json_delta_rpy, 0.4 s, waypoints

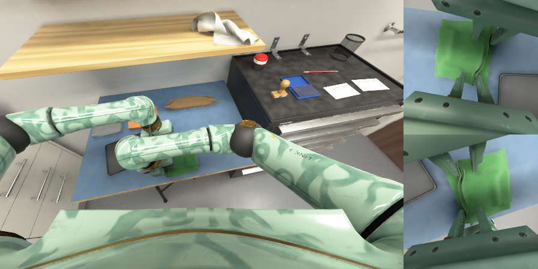R 303 129 848, 12 -22 -97, 20 -95 24, 27. L 395 139 850, -15 -27 -95, -20 95 -24, 27. Base. Head 0 58. Camera 133 0 1365, 53 0 -85, 0 -100 0

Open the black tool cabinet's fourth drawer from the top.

{"right": {"position": {"x": -2.7, "y": 15.0, "z": -3.0}, "rotation": {"roll": 5.4, "pitch": 1.2, "yaw": 0.1}}, "left": {"position": {"x": -3.4, "y": 14.7, "z": 0.4}, "rotation": {"roll": 5.3, "pitch": 0.9, "yaw": 0.1}}, "base": {"forward": 0.0, "left": -0.1, "turn_left": 0.0}}
